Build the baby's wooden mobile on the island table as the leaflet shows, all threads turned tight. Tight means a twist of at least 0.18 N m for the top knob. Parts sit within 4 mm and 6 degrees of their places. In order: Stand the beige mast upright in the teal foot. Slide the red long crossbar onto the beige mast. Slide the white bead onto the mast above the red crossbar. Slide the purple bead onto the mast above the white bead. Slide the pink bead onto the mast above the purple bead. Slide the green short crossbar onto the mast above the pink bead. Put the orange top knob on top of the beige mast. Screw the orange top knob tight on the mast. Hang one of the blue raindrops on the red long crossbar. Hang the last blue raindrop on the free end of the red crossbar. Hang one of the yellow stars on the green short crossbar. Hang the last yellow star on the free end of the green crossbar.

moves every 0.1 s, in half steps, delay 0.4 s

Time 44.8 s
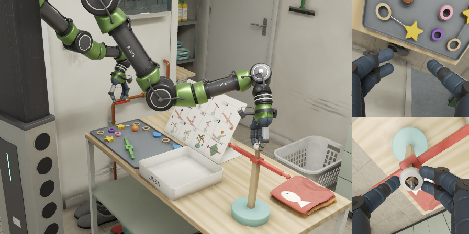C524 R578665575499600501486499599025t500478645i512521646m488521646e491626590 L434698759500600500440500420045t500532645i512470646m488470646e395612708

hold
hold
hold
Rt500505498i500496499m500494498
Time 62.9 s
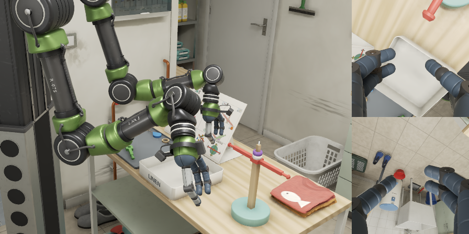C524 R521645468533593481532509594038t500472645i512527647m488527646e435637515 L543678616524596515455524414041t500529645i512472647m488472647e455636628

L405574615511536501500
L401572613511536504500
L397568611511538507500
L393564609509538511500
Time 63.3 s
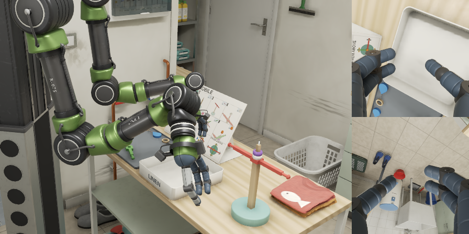C524 R521645468533593481532509594038t500472645i512527647m488527646e435637515 L525692639531594515438532428041t500529645i512472647m488472647e434639630

L388558607508538514500
L384554608507538515500
L381546608506538518500
L381540611505538519500
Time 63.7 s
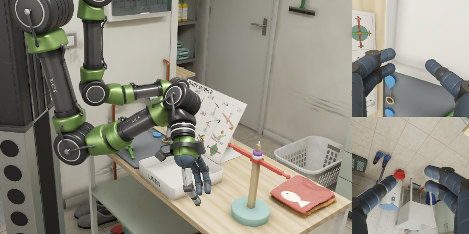C524 R521645468533593481532509594038t500472645i512527647m488527646e435637515 L508704658531594513423533445041t500529645i512472647m488472647e425639626

L382534612503538520500
L385530615502538522500
L384526618502538522500
L387524621500536520500
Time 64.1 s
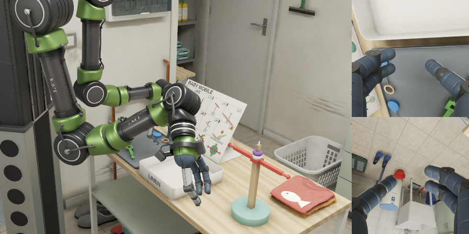C524 R521645468533593481532509594038t500472645i512527647m488527646e435637515 L491712673526596510412528463041t500529645i512472647m488472647e424639624

L385524623500536520500
L386524624500538520500
L388524623502540519500
L391526623501540517500
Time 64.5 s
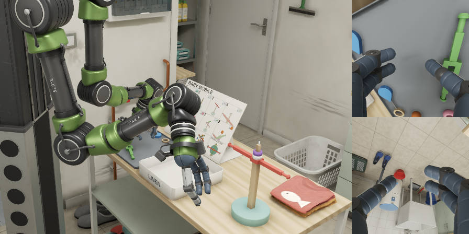C524 R521645468533593481532509594038t500472645i512527647m488527646e435637515 L468718695516599504402516486041t500529645i512472647m488472647e430639626

L397528618501540514500
L407530608500538513500
L428530584502532509500
L451528561502522506500
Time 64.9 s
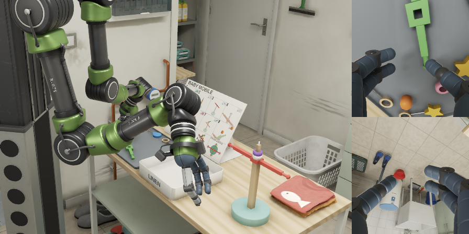C524 R521645468533593481532509594038t500472645i512527647m488527646e435637515 L452722712507600501400507506041t500529645i512472647m488472647e434639633

L474518535502512503500
hold
L497500505503502500500
hold
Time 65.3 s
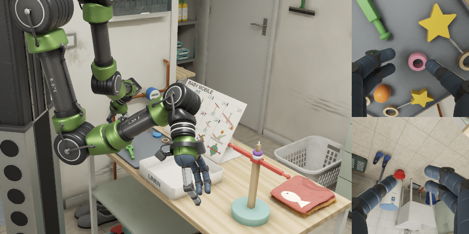C524 R521645468533593480532509594038t500472645i512527647m488527646e435637515 L436727729501600498404501526041t500529645i512472647m488472647e436638646

hold
L500508500
L500520500
L502526499
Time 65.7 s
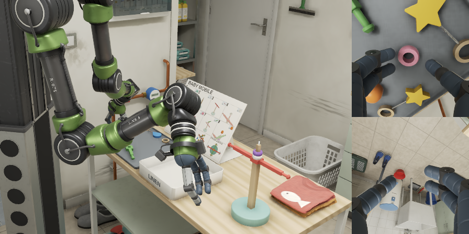C524 R521645468532593480532509594038t500472645i512527647m488527646e436637515 L434729732500600499405500530041t500529645i512472647m488472647e436637651

L500526500
L500516500502500499500
hold
hold
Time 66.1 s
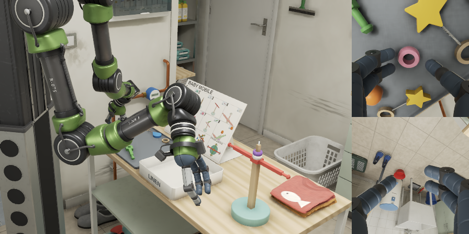C524 R521645468533593480532509594038t500472645i512527647m488527646e435637515 L434731732500600500405500530041t500529645i512472647m488472647e436637651

Lt500496500i500505500m500504500
Lt500488500i500513500m500512500
Lm500512500
Lt500498499i500503499m500502499
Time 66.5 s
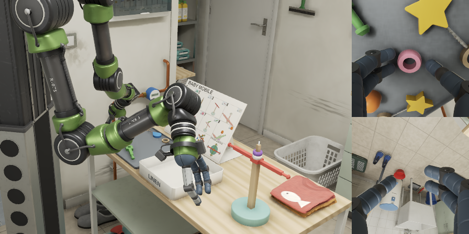C524 R521645468533593480532509594038t500472645i512527647m488527646e436637515 L435734732500600500405500530041t500529645i512472647m488472647e437636653

Lt500496498i500503498m500503498
Lt500492496i500505497m500505497
Lt500492497
Lt500492498m500506499
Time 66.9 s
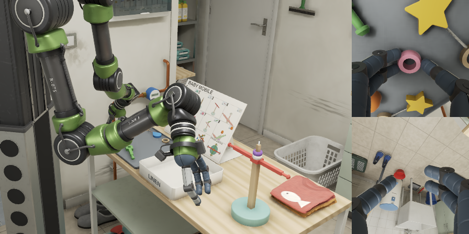C524 R521645468532593480532509594038t500472645i512527647m488527646e435637515 L435734732500600500405500530026t500523646i512479648m488479647e437636653

Li500506499
hold
hold
hold
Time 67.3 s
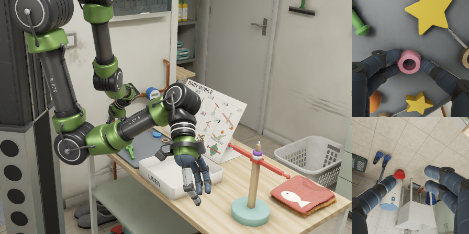C524 R521645468533593480532509594038t500472645i512527647m488527646e435637515 L435734732500600500405500530026t500522644i512479646m488479646e437636653

L497478500
L502456496
L523440474498508501500
L551438448500516503500
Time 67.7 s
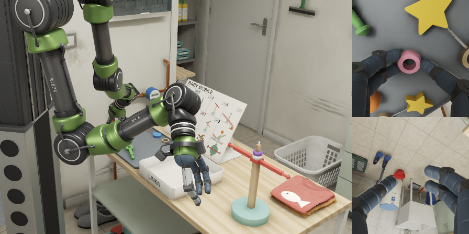C524 R521645468532593480532509594038t500472645i512527647m488527646e435637515 L435734732500600500405500530026t500522645i512479647m488479647e437636653

L580442420500524503500
L599446402500530503500
L609448392498534501500
L612448387497538500500
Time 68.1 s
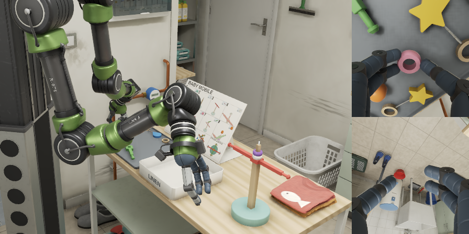C524 R521645468533592480532509594038t500472645i512527647m488527646e435637515 L438726729500600500406500533026t500522645i512479647m488479647e436638645

L612448387497538500500
L612450387498540497500
L613450389498540497500
L615450390498540494500
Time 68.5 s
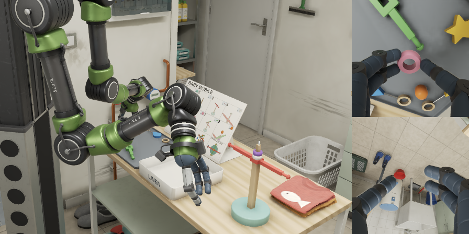C524 R521645468532593480532509594038t500472645i512527647m488527646e435637515 L454718714498600500412498548026t500522645i512479647m488479647e434639633

L617450390498540494500
L617450390498540494500
L617450390498540494500
L616448392496540495500
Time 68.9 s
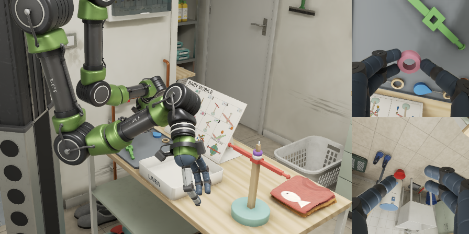C524 R521645468533593480532509594038t500472645i512527647m488527646e435637515 L473709696498600500426498567026t500522645i512479647m488479647e427639624

L615446390496538495500
L615444390498538497500
L613442389498538497500
L609440387498538497500
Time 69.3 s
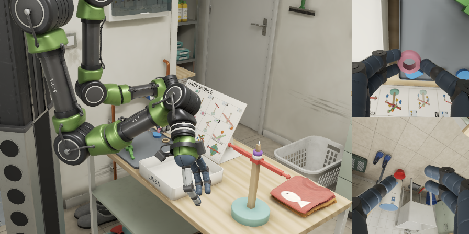C524 R521645468532593480532509594038t500472645i512527647m488527646e435637515 L493700677501600500443500582026t500522645i512479647m488479647e424639625

L608438385498536497500
L605436385498534497500
L604434383498534497500
L600434381498534497500
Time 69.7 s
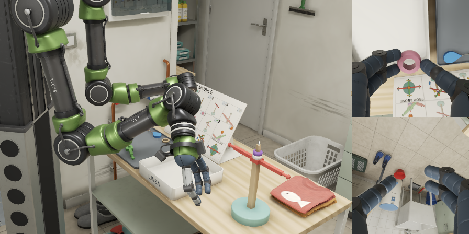C524 R521645468532593480532509594038t500472645i512527647m488527646e435637515 L515690656502600499466501594026t500522645i512479647m488479647e434639630

L597434381499536498500
L597434381500534500500
L597434381500534500500
L596436379500532500500
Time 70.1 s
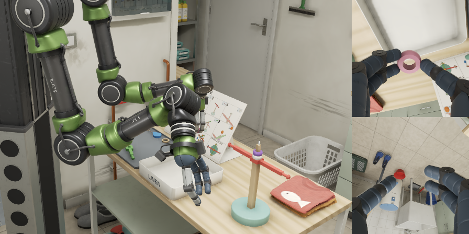C524 R521645468532593480532509594038t500472645i512527647m488527647e435637515 L533679636503600498485502599026t500522645i512479647m488479647e449638628

L596438379500532500500
L595442378503532500500
L592444375503532500500
L590448371503530500500
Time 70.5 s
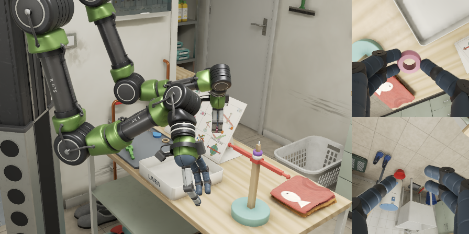C524 R521645468532593480532509594038t500472645i512527647m488527647e435637515 L548669619503600498503502600026t500522645i512479647m488479647e462634623

L582456375500528500500
L574464384500526500500
L555482408500520500500
L538494435500514500500
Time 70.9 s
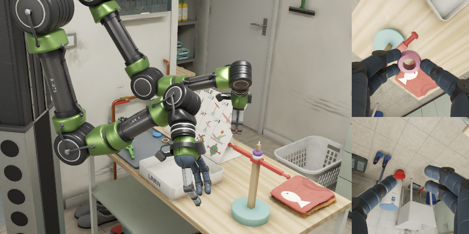C524 R521645468532593480532509594038t500472645i512527647m488527646e435637515 L564660597501600500522500598026t500522645i512479647m488479647e479625612

L517502466
hold
L499500498
hold
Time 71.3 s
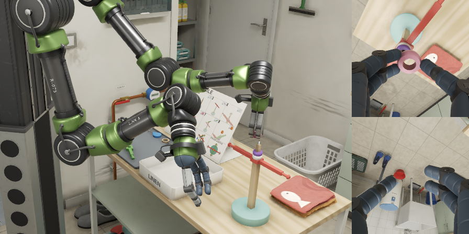C524 R521645467532593481532509594038t500472645i512527647m488527646e435638515 L577655578500600501536499593026t500522645i512479647m488479647e492612600

hold
L498512504
L497526505500500497500
L497538505
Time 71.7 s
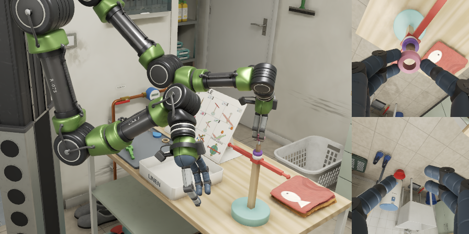C524 R521645467533593481532509594038t500472645i512527647m488527646e435638515 L579655575500600500537499593026t500522645i512479647m488479647e495608598

L497540505
L497544505
L495544504
L497534502
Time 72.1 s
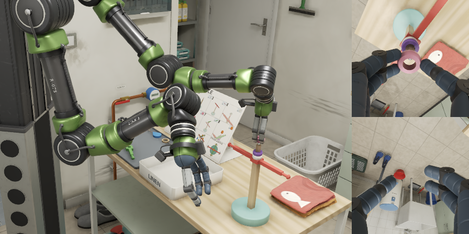C524 R521645467533593481532509594038t500472645i512527647m488527646e435638515 L579658575501600501537499593026t500522645i512479647m488479647e494608598

hold
hold
hold
hold
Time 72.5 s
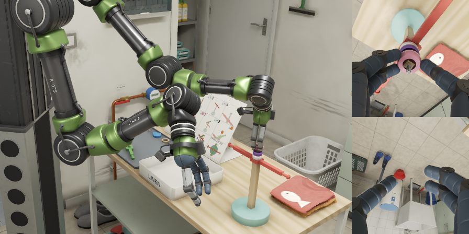C524 R521645467533593481532509594038t500472645i512527647m488527646e435638515 L578666576501600501537499593026t500522645i512479647m488479647e494610598

Lt500497499i500503499m500503499
Lt500499500i500501500m500501500
Lt500502500i500498500m500498500
Lt500503500i500497500m500497500
Lt500504500i500496500m500496500
Li500496500m500496500
Li500496500
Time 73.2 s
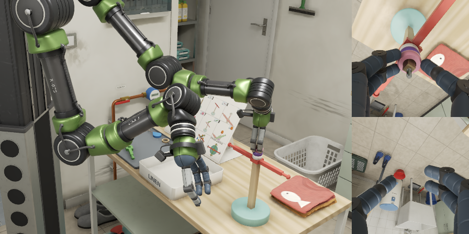C524 R521645467533593481532509594038t500472645i512527647m488527647e435638515 L578667576502600501537499593027t500523645i512479647m488479647e494610598

Lt500501500
L497486502t500501500
L497464502
L478458514499494498500
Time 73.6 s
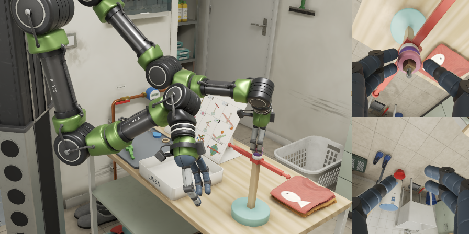C524 R521645467533593481532509594038t500472645i512527647m488527646e435638515 L579667576502600501537499593035t500527645i512475647m488474647e494610598

L444474536495484494500
L407504563491472492500
L380526584487464487500
L371540598487458487500
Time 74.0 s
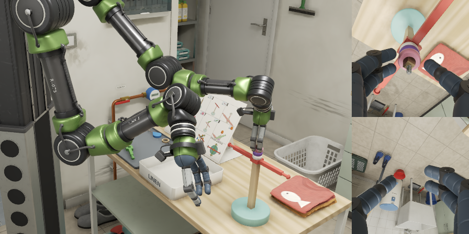C524 R521645467533593481532509594038t500472645i512527647m488527646e435638515 L578664576502600501537499593037t500527645i512473647m488473647e493610598

L373550607487456487500
L381558611487456490500t500504501i500497500m500496500
L385564613488454491500
L391568613489452496500t500503500
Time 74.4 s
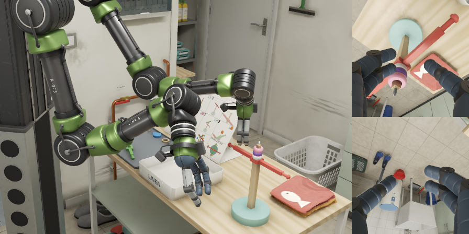C524 R521645467532593481532509594038t500472645i512527647m488527646e435638515 L564664585508600496522502597038t500528645i512473647m488473647e481622606

L392570615490450497500
L393568614492448499500
L393568614491448502500
L392566612494444505500
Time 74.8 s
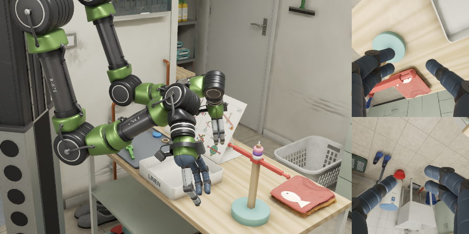C524 R521645468533593481532509594038t500472645i512527647m488527646e435637515 L544674604516598491496509600043t500531646i512470647m488470647e459635619

L392566612493442508500
L391564611495440509500
L391564611496438511500
L388562610497436512500
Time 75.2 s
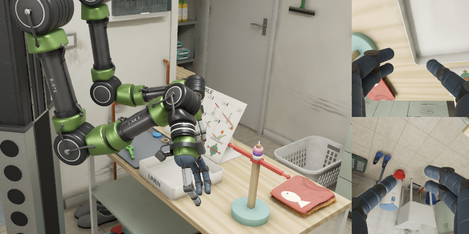C524 R521645468533593481532509594038t500472645i512527647m488527646e435637515 L526686623519598491467515593045t500531645i512470647m488469647e439639628

L388562610498434514500
L388560610498432514500
L390560609498432514500
L390562609498432514500
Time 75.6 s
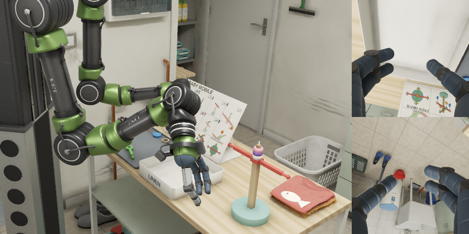C524 R521645468533593481532509594038t500472645i512527647m488527646e435637515 L507697642517598494435516575045t500531645i512470647m488469647e424639629

L390562609500432513500
L390564609501434512500
L387564609501434512500
L389564605500438510500
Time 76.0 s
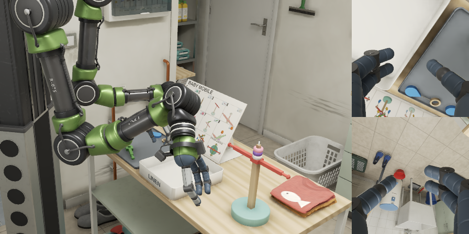C524 R521645468533593481532509594038t500472645i512527647m488527646e435637515 L486709663510599497408510538045t500531645i512470647m488469647e419638623

L395560600502440509500
L410550583501450507500
L431536567502460506500
L454522546501474504500
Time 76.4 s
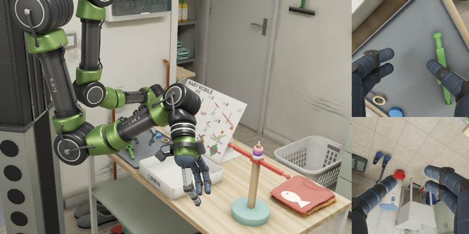C524 R521645468533593481532509594038t500472645i512527647m488527646e435637515 L469719679505600499400505505045t500531645i512470647m488469647e423638621

hold
hold
hold
L498498501501500502500
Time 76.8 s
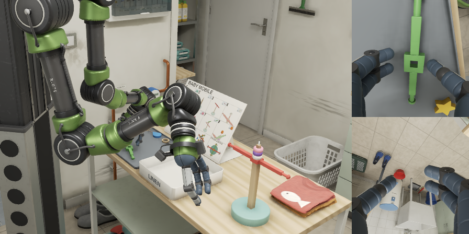C524 R521645468533593480532509594038t500472645i512527647m488527646e435637515 L454727693502600500403501476045t500531645i512470647m488469647e431639627

hold
hold
L500512500
L500524500
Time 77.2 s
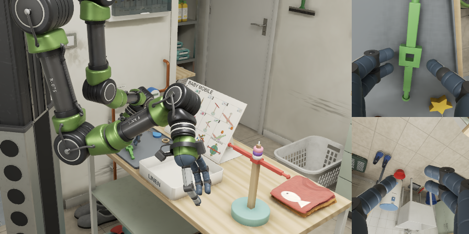C524 R521645468533593480532509594038t500472645i512527647m488527646e435637515 L453728695501600500404501472045t500531645i512470647m488469647e432639629

L500532500
L498528501
L497518500
hold
